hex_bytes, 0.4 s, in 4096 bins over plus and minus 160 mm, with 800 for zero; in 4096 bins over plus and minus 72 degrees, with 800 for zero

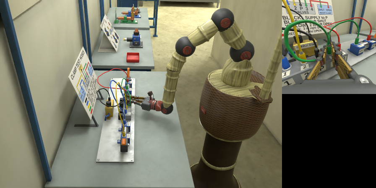R -62 950 1411, -89 8 45, 45 -1 89, 14. Base. Camera 1880, 1 54 84, 100 -3 0

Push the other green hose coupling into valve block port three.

7FA8077FB802805800D07800800800
